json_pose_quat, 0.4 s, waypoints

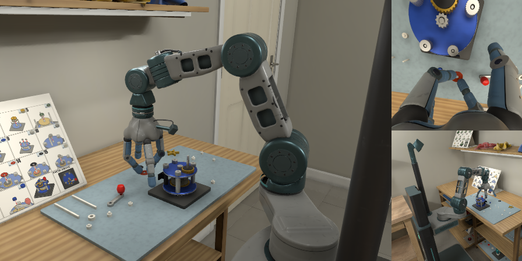R 547 -23 74, 0 0 -100, 56 83 0, 10, tips 0 -14 158, 98 0 156, 0 15 158, -97 0 156. Base. Camera -105 641 507, 55 -77 -32, -81 -58 2
{"arm": {"position": [0.547, -0.023, 0.074], "rotation": [0.001, 0.293, 0.956, -0.001], "gripper": 0.010, "thumb": [0.000, -0.014, 0.158], "index": [0.098, 0.000, 0.156], "middle": [0.000, 0.015, 0.158], "ring": [-0.097, 0.000, 0.156]}, "base": [0.000, 0.000, 0.000]}

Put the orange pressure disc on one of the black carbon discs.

{"arm": {"position": [0.499, -0.038, 0.147], "rotation": [0.000, 0.289, 0.957, 0.002], "gripper": 0.000, "thumb": [0.000, -0.003, 0.152], "index": [0.098, 0.000, 0.155], "middle": [0.000, -0.002, 0.149], "ring": [-0.098, 0.000, 0.156]}}
